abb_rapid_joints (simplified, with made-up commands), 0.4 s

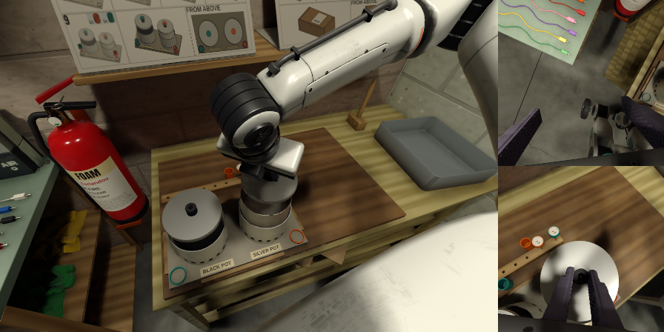R joints 114 35 -110 129 84 -96 142, 397 -210 978, 30 -37 -88, -78 -63 0, 23. L joints 145 68 -111 106 -62 114 -115, 350 361 1158, 0 0 -100, 42 -91 0, 128. Torso joints 360. Base. Head -26 47. Camera 141 -35 1329, 61 -30 -73, -44 -90 0
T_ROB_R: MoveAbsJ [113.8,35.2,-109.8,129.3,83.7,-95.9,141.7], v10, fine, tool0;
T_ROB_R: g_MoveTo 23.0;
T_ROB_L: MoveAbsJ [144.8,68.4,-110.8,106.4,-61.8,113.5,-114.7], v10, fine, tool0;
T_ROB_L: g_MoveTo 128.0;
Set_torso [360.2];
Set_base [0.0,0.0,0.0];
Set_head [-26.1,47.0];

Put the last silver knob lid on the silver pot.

T_ROB_R: MoveAbsJ [111.4,32.8,-110.4,130.0,82.5,-95.3,145.9], v60, fine, tool0;
T_ROB_R: g_MoveTo 17.9;
T_ROB_L: MoveAbsJ [144.8,68.5,-110.8,106.4,-61.8,113.5,-114.7], v10, fine, tool0;
